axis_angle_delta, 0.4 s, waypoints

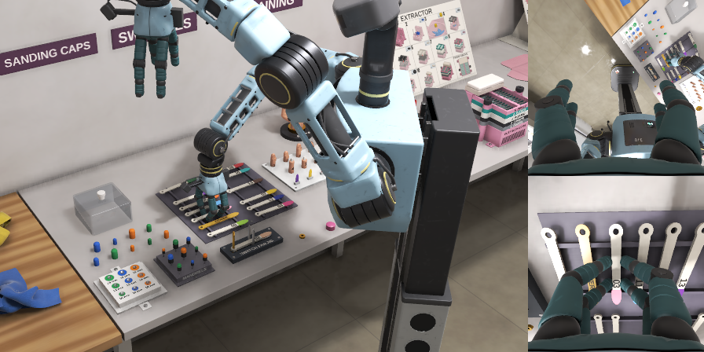R 423 -278 16, 0 0 -100, 64 -76 0, 8, tips 19 -12 131, 19 13 131, -19 13 132, -19 -11 132. L 454 141 624, 0 0 -100, 0 -100 0, 112, tips 19 66 131, 19 -66 131, -19 -66 131, -19 66 131. Base. Camera 187 1280 1168, 5 -84 -55, -100 -8 3

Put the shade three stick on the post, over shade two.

right position: 0.0 0.1 0.9; gripper: 0.0; thumb: 0.0 1.0 -0.5; index: 0.0 -1.7 -0.8; middle: 0.0 -1.6 -0.8; ring: 0.0 1.6 -0.8
left position: 0.0 0.0 0.0; rotation: -0.40 -0.92 -0.01 0.1
base: 0.0 0.0 0.0
